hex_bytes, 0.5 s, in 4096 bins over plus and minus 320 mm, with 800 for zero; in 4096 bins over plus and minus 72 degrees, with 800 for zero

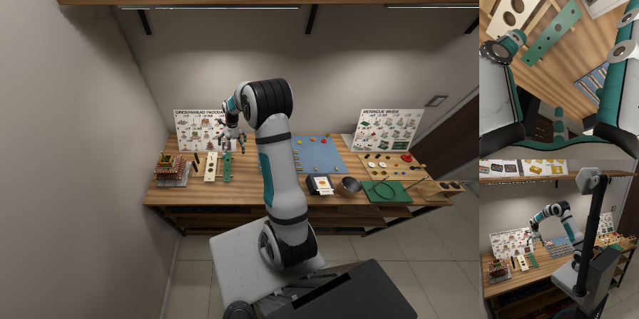R -40 686 651, 0 100 -1, 99 0 -12, 144, tips 0 -81 147, 110 -36 132, 47 64 147, -47 64 147, -113 -37 129. Base. Camera 1761, 0 79 62, 100 0 0

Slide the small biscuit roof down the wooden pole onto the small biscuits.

8017E18057FF80B80016E8008008008008008008008008008008008008008008008647AE800
